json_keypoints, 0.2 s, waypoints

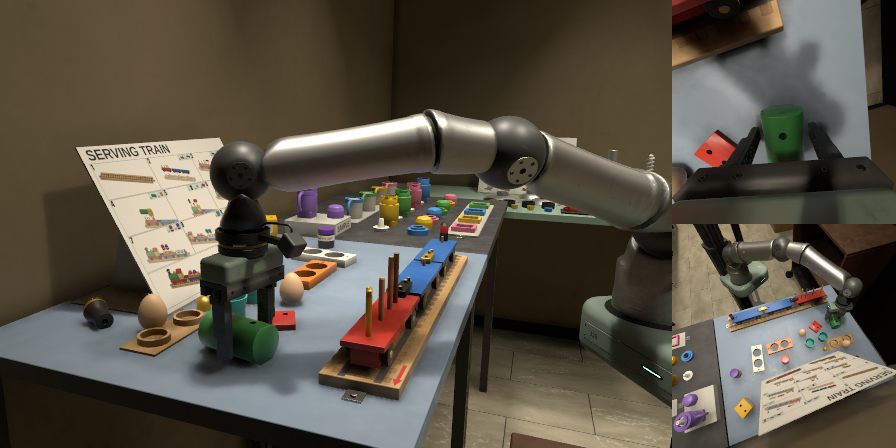R 751 96 24, 0 0 -100, 67 74 0, 68. Camera 742 759 318, -16 -97 -20, -99 16 1
{"arm": {"points": [751.2, 96.3, 144.2, 721.2, 63.4, 24.3, 780.7, 128.8, 24.1]}}

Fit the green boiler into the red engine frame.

{"arm": {"points": [751.1, 96.8, 144.3, 729.6, 73.1, 24.4, 772.3, 120.0, 24.2]}}
